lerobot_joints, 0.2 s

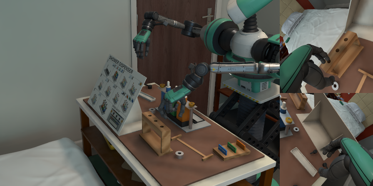R joints -42 80 71 115 101 -75 -13, 420 -390 1056, 0 0 -100, 86 50 0, 37, tips 15 21 124, 24 73 125, 6 73 125, -10 40 67, -21 39 60. L joints 117 52 -110 98 86 -50 25, 588 176 989, 0 -1 -100, -91 41 0, 44, tips 15 -17 124, 23 -77 125, 6 -76 125, -10 -40 66, -21 -39 59. Torso joints 238. Base. Camera 1270 1227 1627, -42 -82 -40, -89 46 -1
{"right_j1.pos": -42.4, "right_j2.pos": 79.6, "right_j3.pos": 70.6, "right_j4.pos": 115.1, "right_j5.pos": 101.1, "right_j6.pos": -74.8, "right_j7.pos": -13.3, "right_grip.pos": 38, "right_thumb_x.pos": 15.0, "right_thumb_y.pos": 21.0, "right_thumb_z.pos": 124.5, "right_index_x.pos": 23.6, "right_index_y.pos": 72.7, "right_index_z.pos": 125.4, "right_middle_x.pos": 6.5, "right_middle_y.pos": 72.9, "right_middle_z.pos": 125.2, "right_ring_x.pos": -9.9, "right_ring_y.pos": 40.0, "right_ring_z.pos": 66.6, "right_little_x.pos": -21.0, "right_little_y.pos": 39.0, "right_little_z.pos": 59.8, "left_j1.pos": 116.9, "left_j2.pos": 52.4, "left_j3.pos": -109.9, "left_j4.pos": 98.1, "left_j5.pos": 86.5, "left_j6.pos": -49.6, "left_j7.pos": 25.3, "left_grip.pos": 46, "left_thumb_x.pos": 15.0, "left_thumb_y.pos": -17.1, "left_thumb_z.pos": 124.0, "left_index_x.pos": 23.5, "left_index_y.pos": -76.7, "left_index_z.pos": 125.4, "left_middle_x.pos": 6.1, "left_middle_y.pos": -76.2, "left_middle_z.pos": 125.4, "left_ring_x.pos": -9.6, "left_ring_y.pos": -40.2, "left_ring_z.pos": 66.1, "left_little_x.pos": -21.3, "left_little_y.pos": -38.8, "left_little_z.pos": 59.2, "t1.pos": 237.6, "forward.pos": 0.0, "left.pos": 0.0, "turn_left.pos": 0.0}

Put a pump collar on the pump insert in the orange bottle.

{"right_j1.pos": -42.6, "right_j2.pos": 79.6, "right_j3.pos": 70.3, "right_j4.pos": 115.1, "right_j5.pos": 101.0, "right_j6.pos": -74.4, "right_j7.pos": -13.4, "right_grip.pos": 38, "right_thumb_x.pos": 15.1, "right_thumb_y.pos": 20.9, "right_thumb_z.pos": 124.5, "right_index_x.pos": 23.8, "right_index_y.pos": 72.8, "right_index_z.pos": 124.6, "right_middle_x.pos": 6.5, "right_middle_y.pos": 72.1, "right_middle_z.pos": 125.4, "right_ring_x.pos": -10.8, "right_ring_y.pos": 40.1, "right_ring_z.pos": 66.2, "right_little_x.pos": -21.6, "right_little_y.pos": 38.6, "right_little_z.pos": 59.7, "left_j1.pos": 116.9, "left_j2.pos": 56.1, "left_j3.pos": -113.2, "left_j4.pos": 98.9, "left_j5.pos": 79.6, "left_j6.pos": -49.1, "left_j7.pos": 34.3, "left_grip.pos": 46, "left_thumb_x.pos": 15.5, "left_thumb_y.pos": -17.5, "left_thumb_z.pos": 124.0, "left_index_x.pos": 23.5, "left_index_y.pos": -76.8, "left_index_z.pos": 125.4, "left_middle_x.pos": 6.8, "left_middle_y.pos": -76.3, "left_middle_z.pos": 125.3, "left_ring_x.pos": -9.6, "left_ring_y.pos": -40.3, "left_ring_z.pos": 65.4, "left_little_x.pos": -21.1, "left_little_y.pos": -38.8, "left_little_z.pos": 59.2, "t1.pos": 239.3, "forward.pos": 0.1, "left.pos": -0.1, "turn_left.pos": 0.0}
